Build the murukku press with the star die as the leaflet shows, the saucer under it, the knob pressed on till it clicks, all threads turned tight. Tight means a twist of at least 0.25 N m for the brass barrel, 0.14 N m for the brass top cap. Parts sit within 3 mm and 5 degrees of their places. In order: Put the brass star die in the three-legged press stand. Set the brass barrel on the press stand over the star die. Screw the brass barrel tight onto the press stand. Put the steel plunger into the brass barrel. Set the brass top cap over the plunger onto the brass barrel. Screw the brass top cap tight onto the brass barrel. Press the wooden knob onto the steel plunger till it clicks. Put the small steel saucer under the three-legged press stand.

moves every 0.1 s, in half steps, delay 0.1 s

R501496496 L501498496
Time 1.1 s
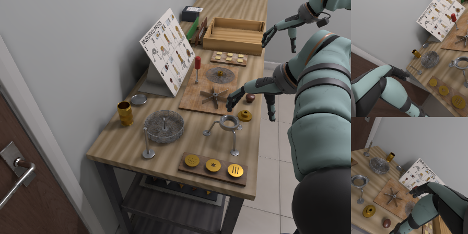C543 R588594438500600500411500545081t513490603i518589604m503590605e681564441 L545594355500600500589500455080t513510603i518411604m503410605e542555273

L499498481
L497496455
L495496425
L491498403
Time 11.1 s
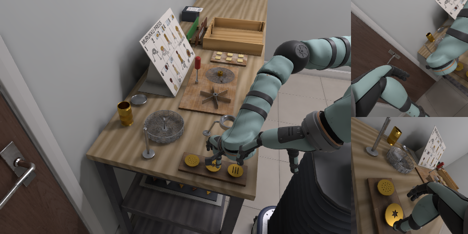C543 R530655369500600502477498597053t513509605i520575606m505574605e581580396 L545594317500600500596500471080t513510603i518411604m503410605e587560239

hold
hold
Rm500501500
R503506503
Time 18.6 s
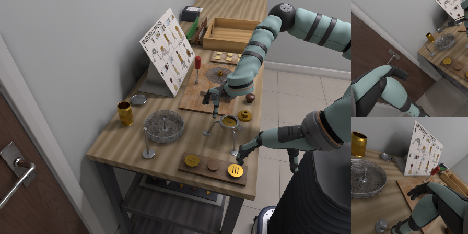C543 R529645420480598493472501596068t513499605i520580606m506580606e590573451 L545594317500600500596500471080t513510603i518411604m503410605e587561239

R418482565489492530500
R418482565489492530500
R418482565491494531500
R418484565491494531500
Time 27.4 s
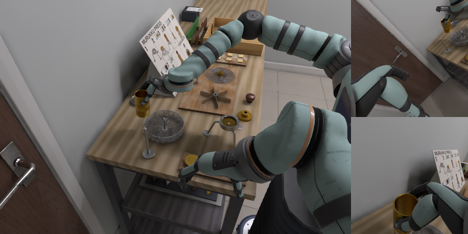C543 R471632419436576489483500599047t512508605i520567606m506568606e561574437 L516594304500600500596500471080t513510603i518411604m503410605e558561226

R593478455499516498500e507442483
R595480453501516498500
R593482453501516498500
R590478452499516498500
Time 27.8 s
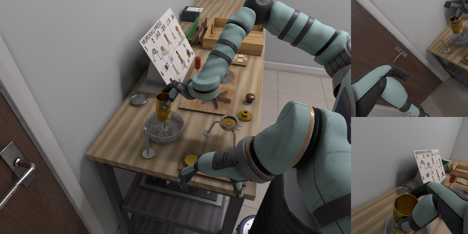C543 R491628409435576496495500600047t512508605i520567606m506568606e563561435 L516594304500600500596500471080t513510603i518411604m503410605e558561226

R591478452499516498500
R593478453501514498500
R591480454501514498500t503520497m499489497
R591480454500516500500
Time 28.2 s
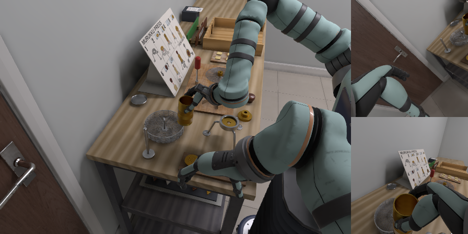C543 R511624399435576504506500600047t512508605i520567606m506568606e564552429 L516594304500600500596500471080t513510603i518411604m503410605e558561226

R581482459500514500500
R564486467501512498500
R540490478
R517494493
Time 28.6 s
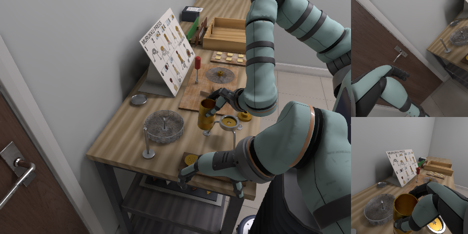C543 R526621392436576510515500599047t513508604i520567606m505568605e564547420 L516594304500600500596500471080t513510603i518411604m503410605e558561226

R506496500
hold
hold
hold
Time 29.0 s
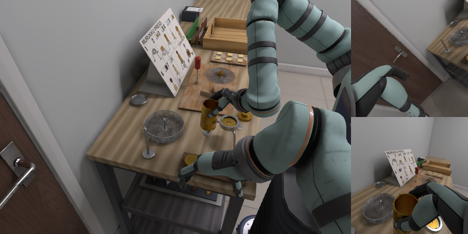C543 R527621391436576510516500599047t513508604i520567605m505568605e564547419 L516594304500600500596500471080t513510603i518411604m503410605e558561226

hold
R500496500
R500498500
hold
hold
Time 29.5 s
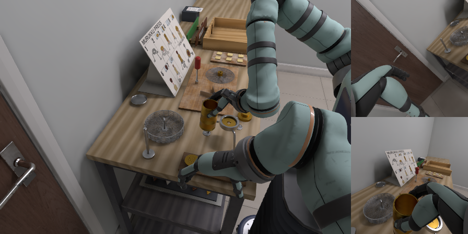C543 R527621391436576510516500599047t513508604i520567605m505568605e563547419 L516594304500600500596500471080t513510603i518411604m503410605e558561226

hold
B498497500
B490487501
B481474501
